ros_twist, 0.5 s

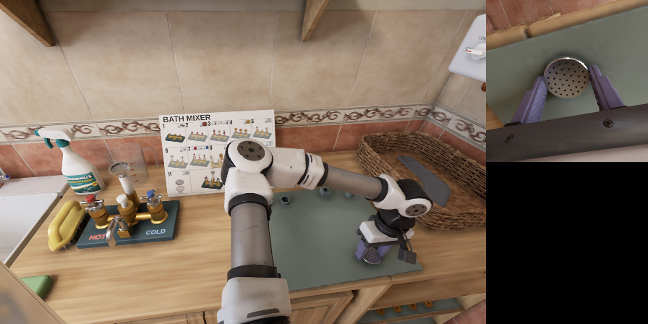R 698 -126 908, 0 0 -100, -56 83 0, 54. Base. Head 28 37. Camera 247 41 1473, 70 37 -61, 47 -88 0

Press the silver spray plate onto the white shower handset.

twist: {linear: {x: -0.024, y: 0.092, z: 0.080}, angular: {x: 0.00, y: 0.00, z: 0.00}}
gripper: {position: 0.044}
cmd_vel: {linear: {x: 0.000, y: 0.000}, angular: {z: 0.000}}
head: {pan: 0.00, tilt: 0.00}
